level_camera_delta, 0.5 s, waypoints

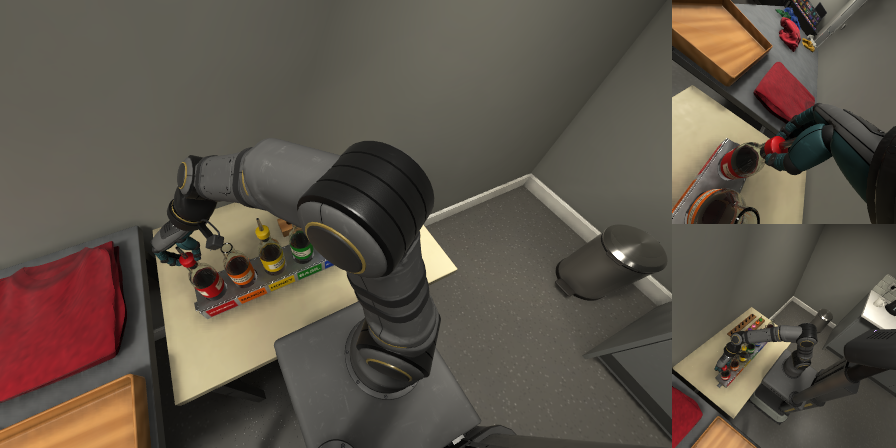R -300 516 268, 0 100 0, -97 0 -26, 21, tips 13 21 104, 17 55 105, 3 53 105. Base. Camera 733, 0 83 56, 100 0 0

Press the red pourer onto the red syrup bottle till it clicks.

R502516500500500500485t503525492i500483494m500493497 B500500500
